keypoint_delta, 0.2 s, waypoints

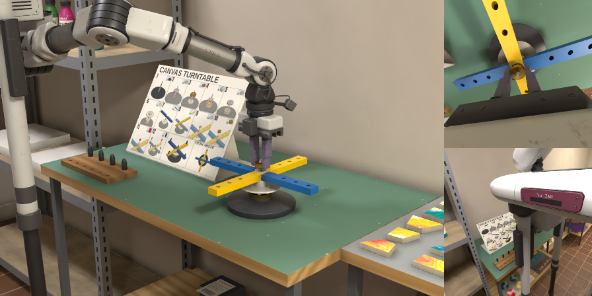R 87 486 1484, 1 100 0, 64 -1 -77, 28. Base. Camera 603, 0 29 96, 100 2 0

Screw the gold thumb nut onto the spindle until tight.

R500501500493500508507500492 B500500500
